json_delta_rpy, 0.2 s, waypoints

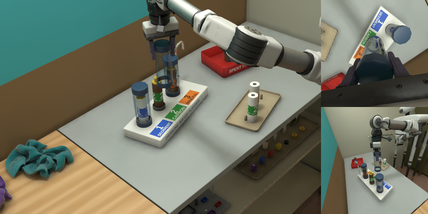R 757 260 1155, 1 0 -100, 50 87 1, 58. Base. Camera -278 1194 1949, 61 -53 -59, -70 -71 -8

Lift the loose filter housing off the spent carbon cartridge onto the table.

{"arm": {"position": {"x": -42.4, "y": 9.5, "z": -35.0}, "rotation": {"roll": -0.2, "pitch": 0.5, "yaw": -1.0}, "grip": 0.44}, "base": {"forward": -0.2, "left": 0.0, "turn_left": 0.0}}
